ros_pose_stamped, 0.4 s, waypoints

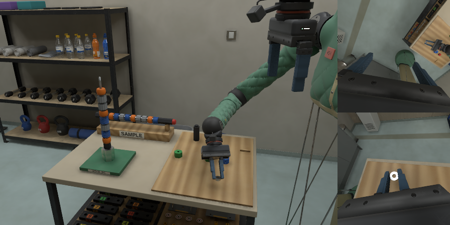R 612 92 854, 2 71 -70, 100 -3 0, 21. L 574 445 1343, 0 0 -100, 0 -100 0, 110. Base. Camera 861 1014 1503, -6 -93 -37, -100 7 -2
right_pose: {position: {x: 0.6119, y: 0.0921, z: 0.8538}, orientation: {x: -0.662, y: -0.644, z: -0.277, w: 0.267}}
right_gripper: {position: 0.0215}
left_pose: {position: {x: 0.5735, y: 0.4449, z: 1.3433}, orientation: {x: 1.000, y: 0.000, z: -0.001, w: 0.001}}
left_gripper: {position: 0.1100}
base: {forward: 0.0000, left: 0.0000, turn_left: 0.000}

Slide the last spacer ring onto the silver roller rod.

right_pose: {position: {x: 0.7052, y: 0.0205, z: 0.9395}, orientation: {x: -0.708, y: -0.593, z: -0.294, w: 0.246}}
right_gripper: {position: 0.0120}
left_pose: {position: {x: 0.5737, y: 0.4447, z: 1.3433}, orientation: {x: 1.000, y: 0.000, z: 0.000, w: 0.001}}
base: {forward: 0.0000, left: 0.0001, turn_left: 0.000}
